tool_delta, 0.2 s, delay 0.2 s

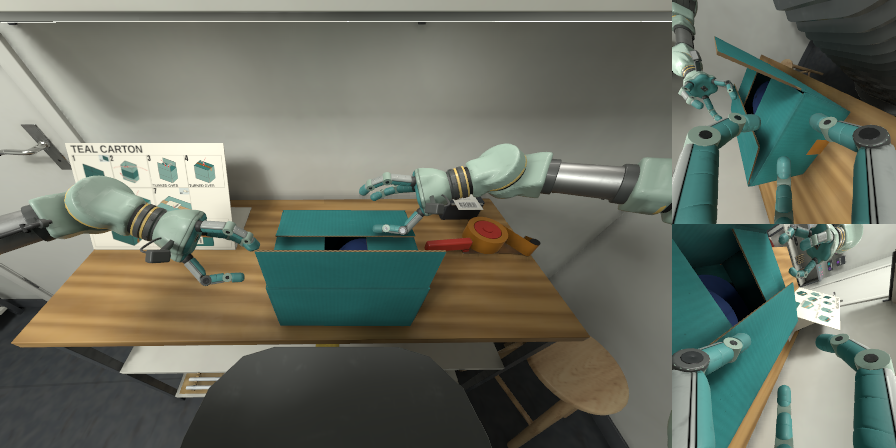R 82 337 396, -90 42 12, -18 -61 77, 82, tips 0 -50 147, 42 24 146, -42 24 147. L -172 369 286, 87 50 -3, -29 45 -84, 62, tips 0 41 146, 33 -19 146, -33 -19 146. Base. Head 0 45. Camera 1366, 0 71 71, 100 0 0

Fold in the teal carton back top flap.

R468492531524507538503t500496500i500500500m500500500 L568516474497504552489t500495500i496502500m505503500 B500500500 E499500
